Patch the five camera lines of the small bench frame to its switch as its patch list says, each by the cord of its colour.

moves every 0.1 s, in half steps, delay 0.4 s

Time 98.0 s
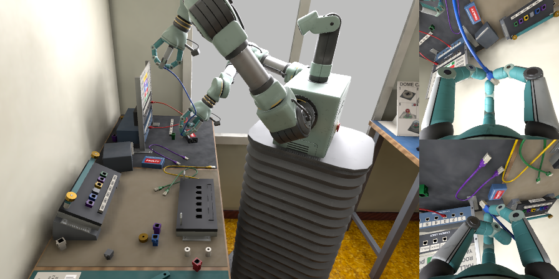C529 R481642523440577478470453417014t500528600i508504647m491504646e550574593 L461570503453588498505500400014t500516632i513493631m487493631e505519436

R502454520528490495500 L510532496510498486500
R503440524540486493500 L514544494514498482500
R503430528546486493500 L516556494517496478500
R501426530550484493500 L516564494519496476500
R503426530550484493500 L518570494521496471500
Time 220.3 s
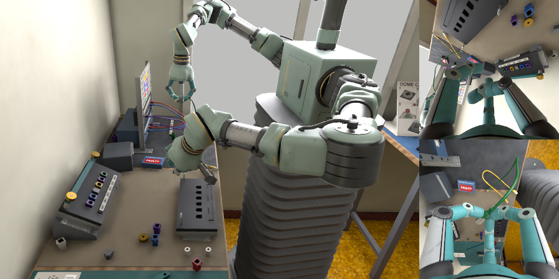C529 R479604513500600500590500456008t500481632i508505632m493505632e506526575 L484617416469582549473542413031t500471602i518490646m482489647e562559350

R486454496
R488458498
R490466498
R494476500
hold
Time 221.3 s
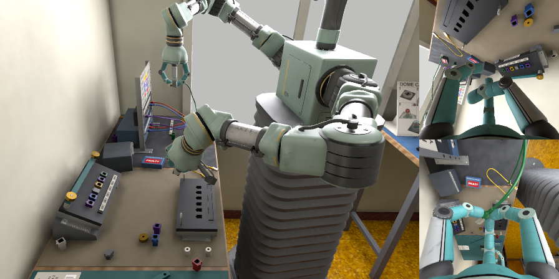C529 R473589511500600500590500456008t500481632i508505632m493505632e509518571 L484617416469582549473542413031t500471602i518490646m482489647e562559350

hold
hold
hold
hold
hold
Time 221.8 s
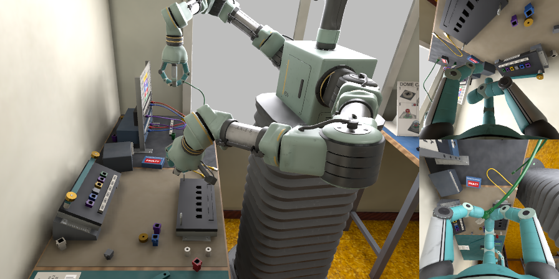C529 R473589511500600500590500456008t500481632i508505632m493505632e509518571 L484617416469582549473542413031t500471602i518490646m482489647e562559350

hold
hold
hold
hold
hold
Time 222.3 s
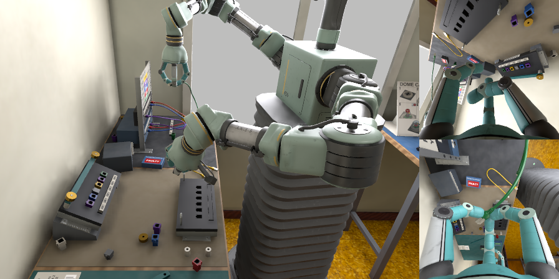C529 R473589511500600500590500456008t500481632i508505632m493505632e509518571 L484617416469582549473542413031t500471602i518490646m482489647e562559350

hold
hold
hold
hold
hold
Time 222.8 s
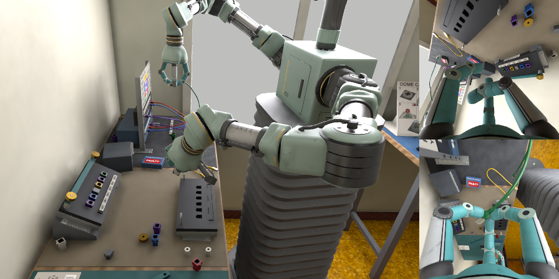C529 R473589511500600500590500456008t500481632i508505632m493505632e509518571 L484617416469582549473542413031t500471602i518490646m482489647e562559350

hold
hold
hold
hold
hold
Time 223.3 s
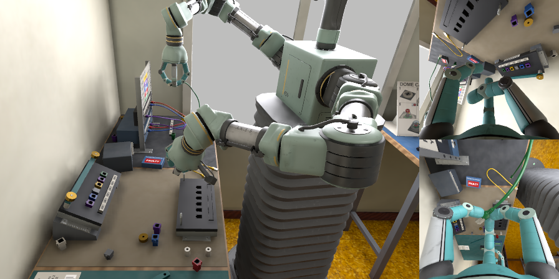C529 R473589511500600500590500456008t500481632i508505632m493505632e509518571 L484617416469582549473542413031t500471602i518490646m482489647e562559350

hold
hold
hold
hold
hold
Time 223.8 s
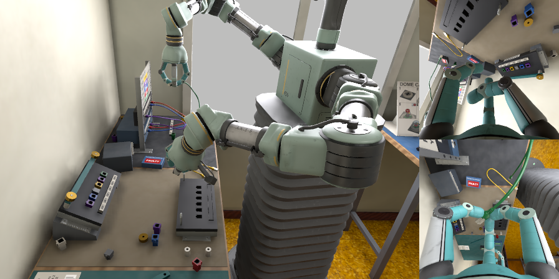C529 R473589511500600500590500456008t500481632i508505632m493505632e509518571 L484617416469582549473542413031t500471602i518490646m482489647e562559350

hold
hold
hold
R500490494498510500500
R496480484498518500500
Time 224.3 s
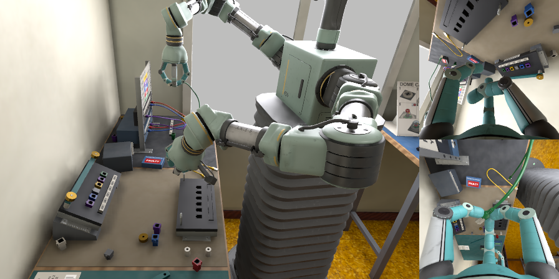C529 R473589511500600500590500456008t500481632i508505632m493505632e509518571 L484617416469582549473542413031t500471602i518490646m482489647e562559350

R489468470496532502500
R485462460496540502500e495482456
R483458452494548502500e493486454
R483456448494550502500e493486450
R483456448494552502500e489492452
R483458448494552504500e491492450
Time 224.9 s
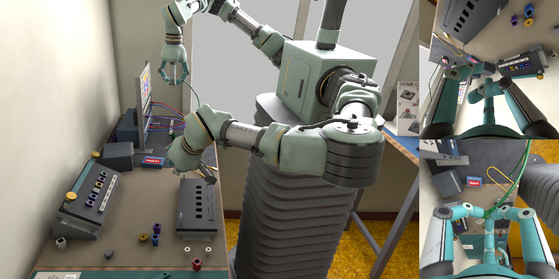C529 R472587509500600499586500450008t500481632i508505632m493505632e509516569 L484617416469582549473542413031t500471602i518490646m482489647e562559350

R483462448494552504500t500506497m502494497e489494450
R483466448494552504500e489498450
R483470448494552504500e491496446
R483474448494552506500e489500446
R483478448496552506500e489502444
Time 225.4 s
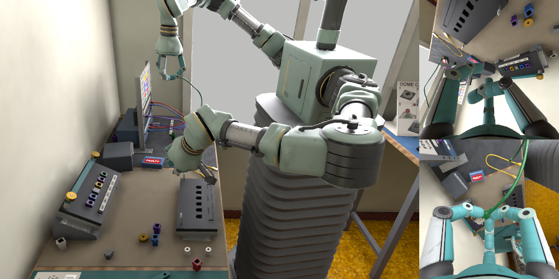C529 R468579499497600496566499424008t500481632i508505632m493505632e508513561 L484617416469582549473542413031t500471602i518490646m482489647e562559350

R481480450496552506500e491502442
R481484450496552506500e489508440
R483488448496552506500e491508438
R483490448496552506500e488512436
R483492450496550506500e488512436
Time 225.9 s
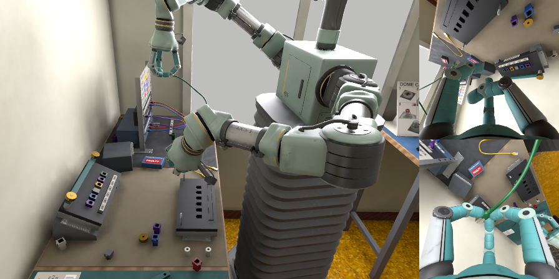C529 R464574488493600495536498407008t500481632i508505632m493504632e507512552 L484617416469582549473542413031t500471602i518490646m482489647e562559350

R485492458498544506500e493510442
R489496468498534504500
R496496482498522504500
hold
hold
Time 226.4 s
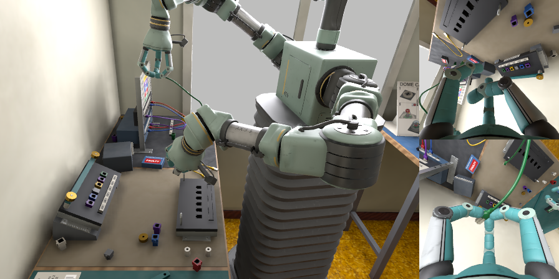C529 R460572478487599496502496400008t500481632i508505632m493504632e506512541 L484617416469582549473542413031t500471602i518490646m482489647e562559350

hold
hold
hold
hold
hold
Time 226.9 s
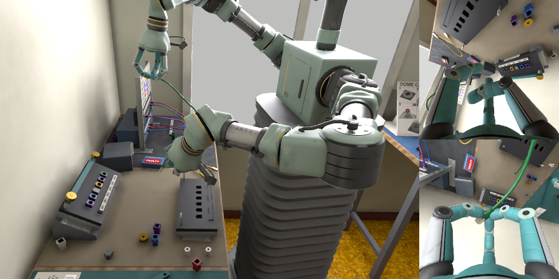C529 R458571474485599497486495401008t500481632i508505632m493504632e506512536 L484617416469582549473542413031t500471602i518490646m482489647e562559350

hold
hold
hold
hold
hold
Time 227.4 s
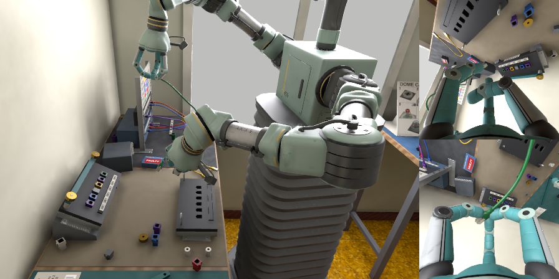C529 R458571474484599497486495401008t500481632i508505632m493504632e506512535 L484617416469582549473542413031t500471602i518490646m482489647e562559350

hold
hold
hold
hold
hold
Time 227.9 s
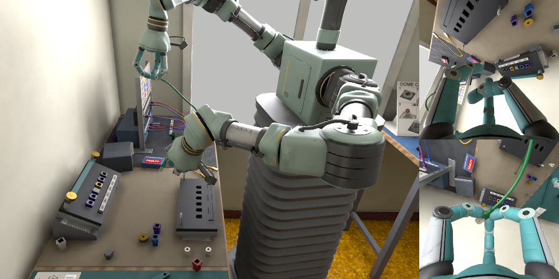C529 R458571474484599497486495401008t500481632i508505632m493504632e506512535 L484617416469582549473542413031t500471602i518490646m482489647e562559350

hold
hold
hold
hold
hold
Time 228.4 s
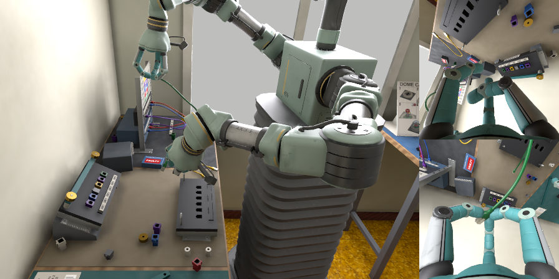C529 R458571474484599497486495401008t500481632i508505632m493504632e506512536 L484617416469582549473542413031t500471602i518490646m482489647e562559350

B500500498
B500500489
B500501475
B500501459
B500501446
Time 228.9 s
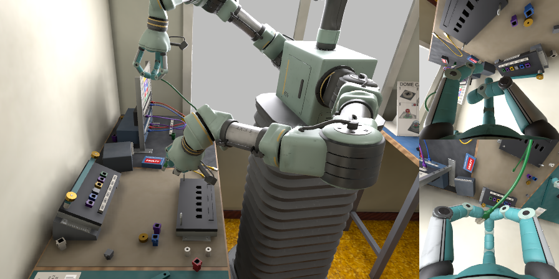C529 R458571474484599497486495401008t500481632i508505632m493504632e506512536 L484617416469582549473542413031t500471602i518490646m482489647e562559350

B500501435
B500501427
B500501421
B500501420
B499502421
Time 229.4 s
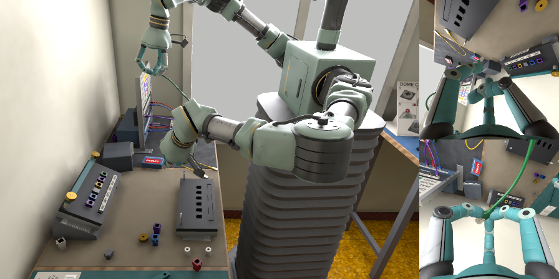C529 R458571487484599499477495403008t500481632i508505632m493504632e511512545 L478617428474582552464542417031t500471602i518490646m482489647e548559355

B499501427
B500501435
B500501447
R502498502500500498500 B500501460
B500500475
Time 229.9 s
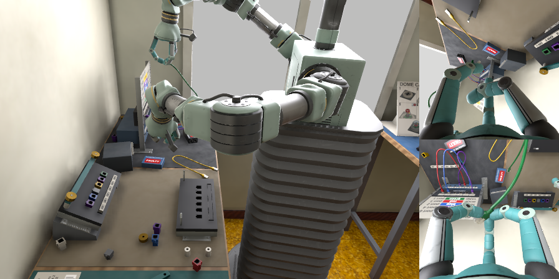C529 R463571525485599503452495412008t500481632i508505632m493504632e529512566 L467617462489582557443542429031t500471602i518490646m482489647e515559372

hold
hold
hold
hold
hold
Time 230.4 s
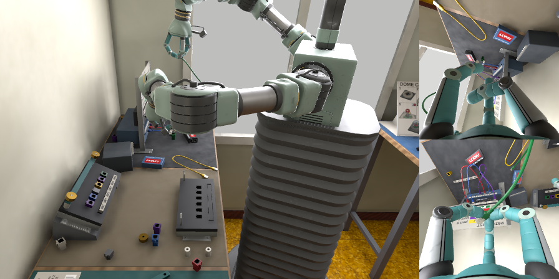C529 R471571548486599506438495422008t500481632i508505632m493504632e543512576 L464617485499582558432542439031t500471602i518490646m482489647e497559388

hold
hold
hold
hold
hold
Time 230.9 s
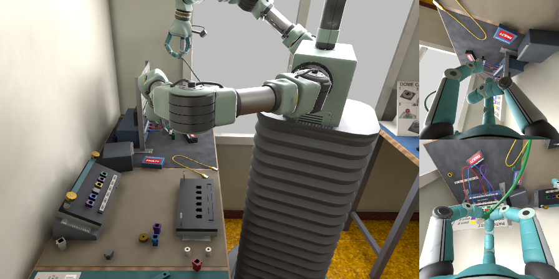C529 R471571547486599506438496422008t500481632i508505632m493504632e543512576 L464617485499582558432542440031t500471602i518490646m482489647e497559389

L516492512
L529486525
L551478549500502502500
L564476569498504502500
L558490587
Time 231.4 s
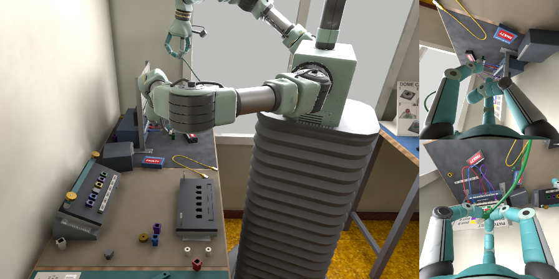C529 R471571548486599506438496422008t500481632i508505632m493504632e543512576 L464617485499582558432542440031t500471602i518490646m482489647e497559389

L538508599
L518526602500502500500
L506534598e458510593
L502532580
L503526562
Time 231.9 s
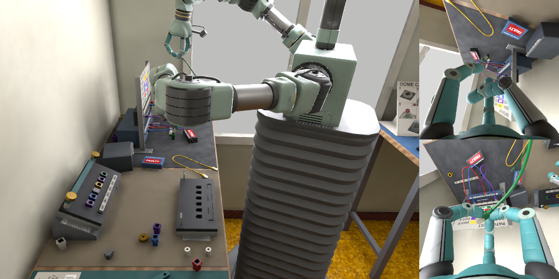C529 R471571548486599506438496422008t500481632i508505632m493504632e544512576 L472614494499582557431541440031t500471602i518490646m482489647e494556393

L505514538
hold
L504500508
hold
hold
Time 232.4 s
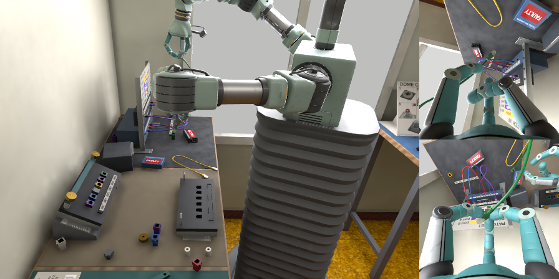C529 R471571548486599506438496422008t500481632i508505632m493504632e543513576 L474620511500582557430541441031t500471602i518490646m482489647e487557409

L500512506502496498500
L498528512502492498500
L498546518504488496500
L497556524504488498500
L497556526504490498500
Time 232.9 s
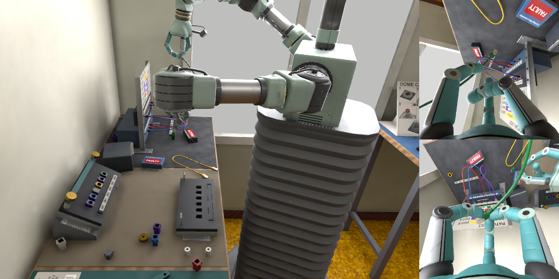C529 R471571548486599506438496422008t500481632i508505632m493504632e544512576 L474621513499582557430541441031t500471602i518490646m482489647e486558412

L499550526504492498500
L501540524
L503530522
L502518516
hold
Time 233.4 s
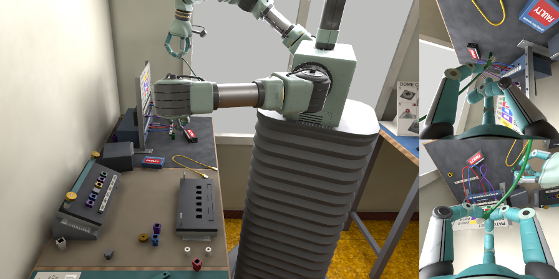C529 R471571548486599506438496422008t500481632i508505632m493504632e543513576 L473630517497581559435544437031t500471602i518490646m482489647e485564415

L502502504
hold
hold
R504498500 Li493504501m508505500
Li492505500m509506499
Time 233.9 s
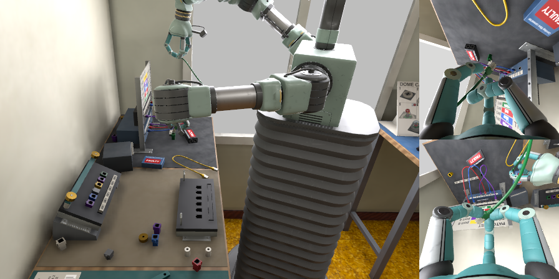C529 R471571548486599506438496422008t500481632i508505632m493504632e544512576 L472636520497580560437545437031t500471602i518490646m482489647e484568418

Li491505499m509506498
Li490506497m509506497
Li488506495m512506495
hold
Li490502496m512503495
Lm511501496
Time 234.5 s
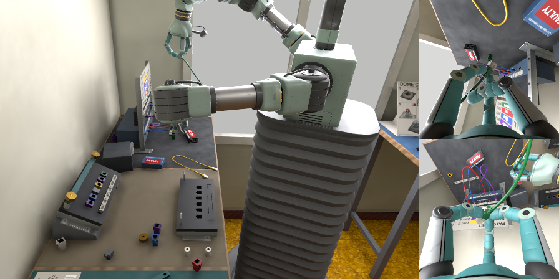C529 R471571548486599506438496422008t500481632i508505632m493504632e544512576 L472636520497580560437545437021t500471602i512494647m488494647e484568418

hold
Lt500501498m509500496
hold
hold
R504506506496500500500 L506488490494500504500
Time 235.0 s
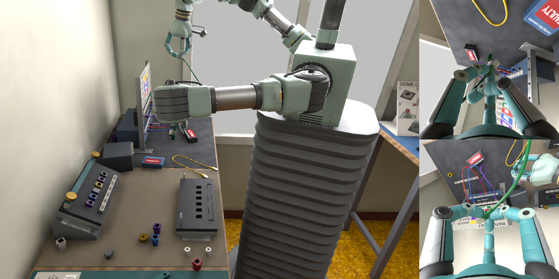C529 R471571548486599506438496422008t500481632i508505632m493504632e544512576 L472636520497580560437545437016t500471603i510497647m491498647e484568418

R504514512492500500500 L505476478488498506500
R503530524484502498500 L507458460478498513500
R503542532478502499500 L509446446470496515500
R503554538472502497500 L510434434462496519500
R503564540468502497500 L510428426456494521500
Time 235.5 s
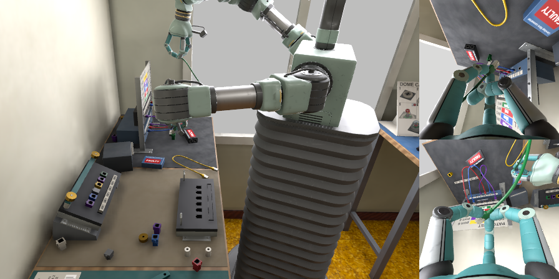C529 R471572548486599505438495422008t500481632i508505632m493504632e544513576 L472635520496581559436544436016t500472600i510497647m491498646e484568418

R501570540464502497500 L510424424455494523500
R501574536462502499500 L510424426455494523500
R501576530462504499500 L510422430455496523500
R503578524462504499500 L510424436455496523500
R504578516462504497500 L511424442455496523500
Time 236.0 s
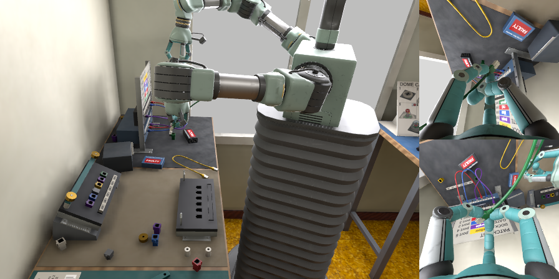C529 R471581553488599490436484424008t500481632i508505632m493504632e544520586 L473625508486590541435523428016t500472601i510497647m491498646e485554416

R504578510460502497500e499610544 L511424448454494521500
R504578500460502497500e497618536 L509424456454494521500
R504578492460502497500e497620528 L507424464455494523500
R504578480462504497500e496622518 L507424474453494523500
R503578468462504497500e496618508 L508424482455494523500e550404597
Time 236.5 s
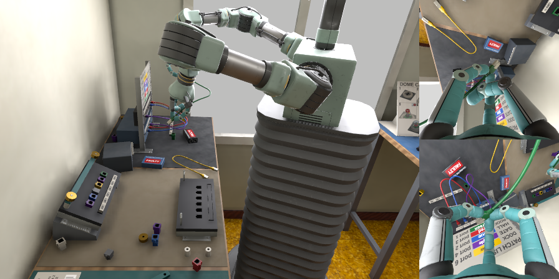C529 R471596558489593465435467432008t500481632i508505632m493504632e545537599 L474611494471595513436490424016t500472600i510497647m491498646e489534420

R505574456464504497500e494608500 L508424492455494523500e555412607
R505570444466502499500e494604492 L506424500455494523500
R504564436468502499500e492600484 L506426512455494523500
R506562430470502499500e492594480 L504428520455494523500
R506558426472502499500e491586476 L505428532455494523500
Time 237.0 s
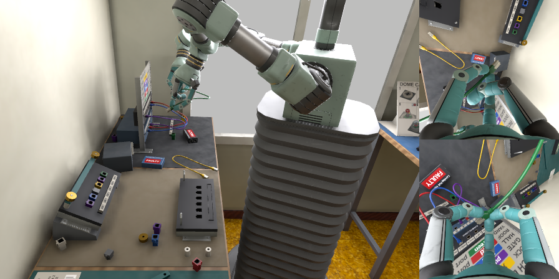C529 R471611554491581443432453443008t500481632i508505632m493504632e546558605 L475597488457589483442459429016t500472601i510497647m491498646e496514433

R506556426472502499500e491582472 L505428538455496523500
R506554424472502499500e493590466 L505428544455496523500
R506554426472502497500e495588462 L505428544455496523500
R504548432476502497500e495582460 L503430544457494523500e559506611
R505544442480502498500e495566464 L503434540460494521500e544518595
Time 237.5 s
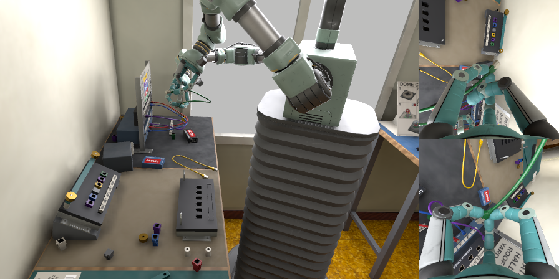C529 R472624542491568427431443455008t500481632i508505632m493504632e545577603 L475583490446572457453432444016t500472600i510497647m492498646e509500455

R503534454484502498500 L503444534466496517500e528522571
R503524464488502500500 L503458524474498513500e517520552
R501512476492502500500 L502472514e507516532
R502504486
hold
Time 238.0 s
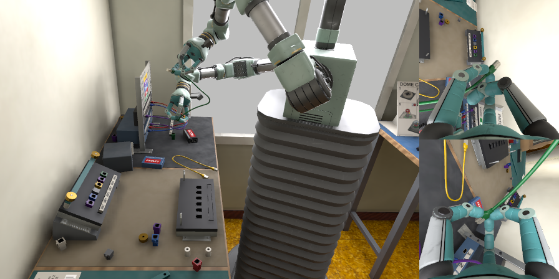C529 R472633529491555417430438466008t500481632i508505632m493504632e545592598 L475569498439548437466412465016t500472601i510497647m492498646e522498478

hold
L502498496
hold
hold
hold
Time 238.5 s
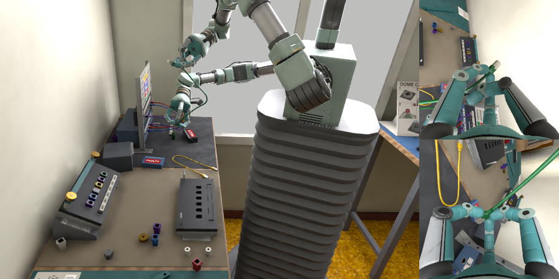C529 R472636525491551415429436470008t500481632i508505632m493504632e545597595 L475565501437540433470408473016t500472600i510497647m492498646e525500484

L502498494
R502496496 L500498492
L500498490
hold
L500498494
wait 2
Rt500491503i504502500m496502500
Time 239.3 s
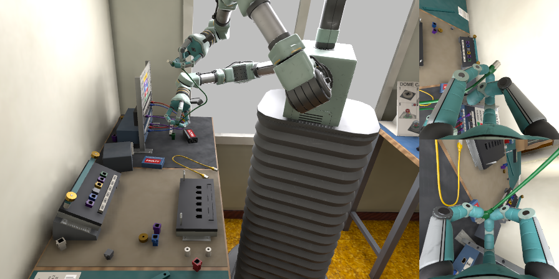C529 R472636525491551415429436470008t500481632i508505632m493504632e545597596 L475565500437540433470408473016t500472600i510497647m492498646e525499484

Rt500488506i506503504m494503504
Rt500488506i506503504m494504504
Rt500488505i506503504m494504504
Rt500491502i506503503m494504503
Rt500493501i504502503m496502503
Rt500495500i502501502m498501502
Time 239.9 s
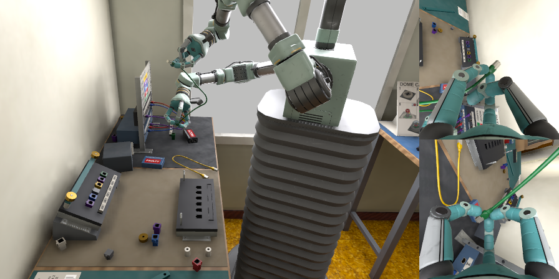C529 R472636525491551415429436470016t500474635i510506633m490505633e545597595 L475565500437540433470408473016t500472601i510497647m492498646e525499483

Rt500497499i500500502m499500502
Ri500500502
Ri501500502m499500502
Ri501501502m499501502
Rt500499501i502501502m499501502
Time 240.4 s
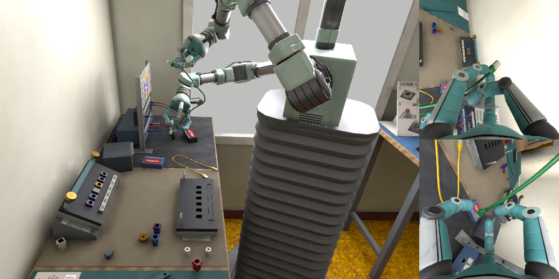C529 R472636525491551415429436470036t500461640i517510638m483510638e545597595 L475565500437540433470408473016t500472600i510497647m492498646e525499483

Rt500498503i502501502m499501502
Rt500496504i502501502m498501502
Rt500496504i502501502m498501502
Rt500495503i502501502m498501502
Rt500495503i502501502m498501502
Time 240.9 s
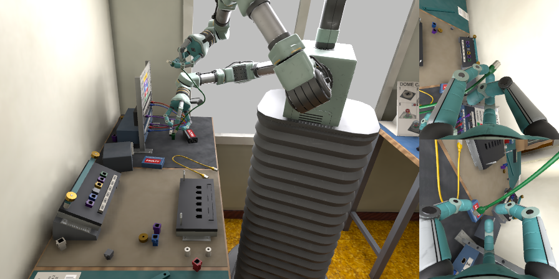C529 R472636525491551415429436470040t500459639i519511641m481511641e545597595 L475565500437540433470408473016t500472601i510497647m492498646e525499483

Rt500494502i502501502m498501502
R504492504t500494502i502501502m498501502
R504484520i502501502m498501502e502506500
R507472534504496504500m498501501e506498508
R511466542508490514500
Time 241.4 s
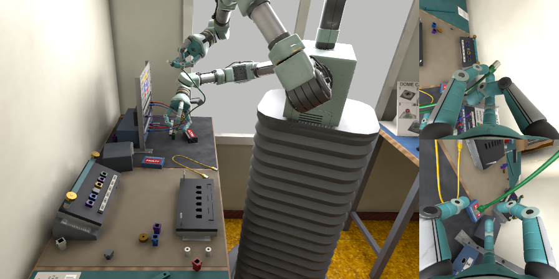C529 R472636525491551415429436470049t500452645i522512644m478512644e545597595 L475565500437540433470408473016t500472600i510497647m492498646e525499483

R513464536515484524500
R515468522521478534500
R514474508523476537500
R514478498525474539500
R514480496525474539500
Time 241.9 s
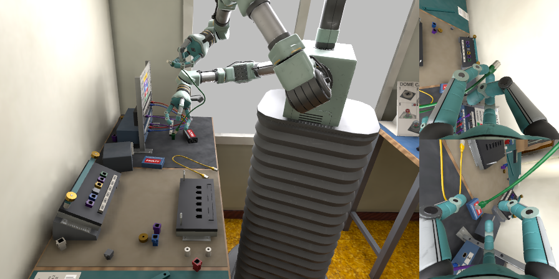C529 R473633529491552415431435468057t500446647i525514647m476514646e547597597 L475565500437540433470408473016t500472601i510497647m492498646e525499483

R514480496525474537500
R514482496525474537500
R514484496525474537500
R514486494523474539500
R512486492523476539500
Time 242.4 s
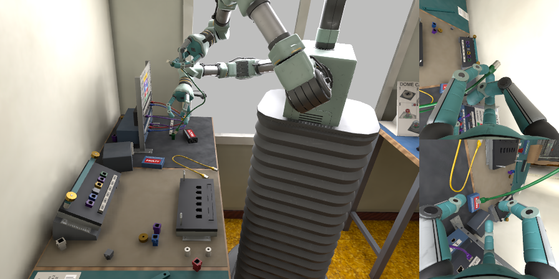C529 R475629533490562422454428449057t500446647i525514647m475514646e548593601 L475565500437540433470408473016t500472600i510497647m492498646e525499483

R512488492523476539500
R512490490525474539500
R510492490525474539500
R510492488525474539500
R510492488525474539500
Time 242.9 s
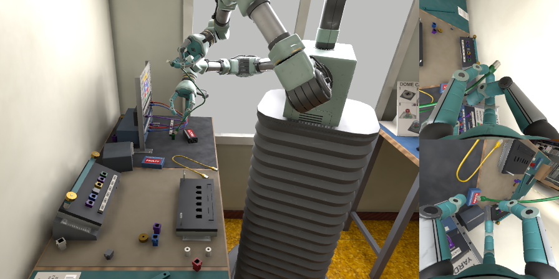C529 R477626532486570430483429432057t500446647i525514647m475514646e549591603 L475565500437540433470408473016t500472601i510497647m492498646e525500483

R512492488525474539500
R510492490523476535500
R510494490519480530500
R508496492513486522500
R506496494508492514500
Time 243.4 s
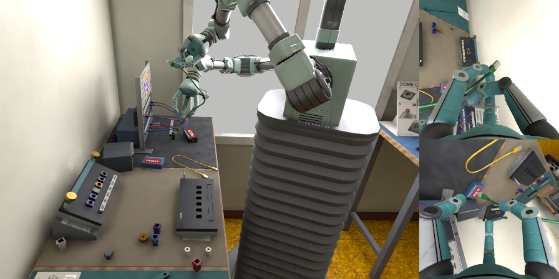C529 R479625531477576439513440421057t500446647i525514647m475514646e551591604 L475565500437540433470408473016t500472600i510497647m492498646e525500483

hold
hold
hold
hold
Rt500511500
